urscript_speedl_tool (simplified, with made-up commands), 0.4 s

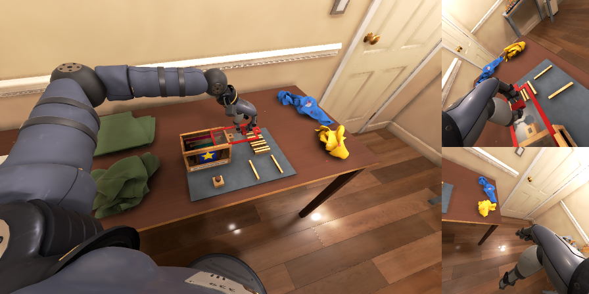R 574 178 63, 0 100 0, 35 0 94, 96, tips 15 -12 123, 21 106 124, 4 106 125, -13 107 122, -28 104 102. L 86 421 449, -1 100 3, -97 0 -25, 13, tips 15 -33 124, 24 -61 125, 6 -61 125, -10 -43 56, -22 -42 50. Base. Head 21 49. Camera 559, 0 76 65, 100 0 0

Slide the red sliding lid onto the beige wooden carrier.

right: speedl(in_tool([0.000, 0.000, 0.000, 0.00, 0.00, 0.00]), a=5)
right: rq_move(0)
right: set_thumb([0.000, 0.000, 0.000])
right: set_index([0.000, 0.000, 0.000])
right: set_middle([0.000, 0.000, 0.000])
right: set_ring([0.000, 0.000, 0.000])
right: set_little([0.000, 0.000, 0.000])
left: speedl(in_tool([0.003, 0.087, 0.001, 0.00, 0.00, 0.00]), a=5)
left: rq_move(201)
left: set_thumb([-0.003, 0.043, 0.010])
left: set_index([0.002, -0.025, 0.005])
left: set_middle([0.000, -0.025, 0.008])
left: set_ring([0.000, 0.000, 0.000])
left: set_little([0.000, 0.000, 0.000])
set_base([0.000, 0.000, 0.000])
set_head([0.00, 0.00])
